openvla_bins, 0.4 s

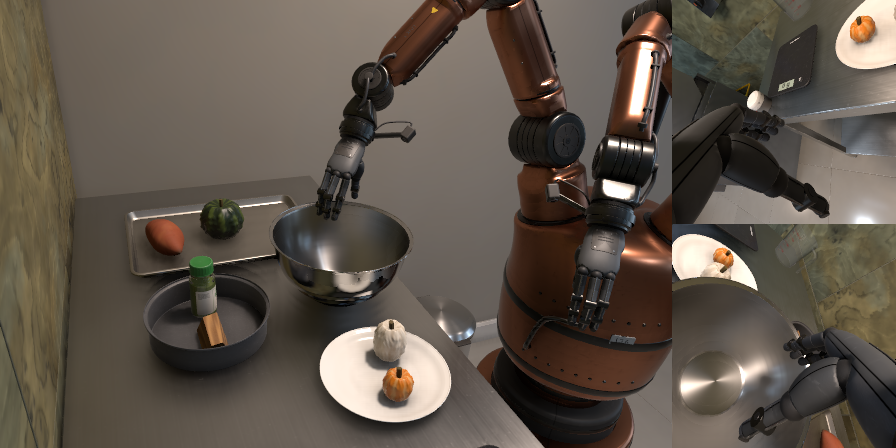R 14 -36 955, -10 87 48, -43 40 -81, 81, tips 13 -10 103, 18 89 104, 3 90 105, -11 90 102. L 356 115 784, -6 88 47, 39 -42 82, 81, tips 13 10 103, 18 -89 104, 3 -89 105, -11 -90 102. Camera 590, 6 -88 -47

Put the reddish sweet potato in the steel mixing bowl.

61 118 133 136 139 160 255 128 128 128 128 128 128 128 128 128 128 128 128 128 128 128 128 128 128 255 128 128 128 128 128 128 128 128 128 128 128 128
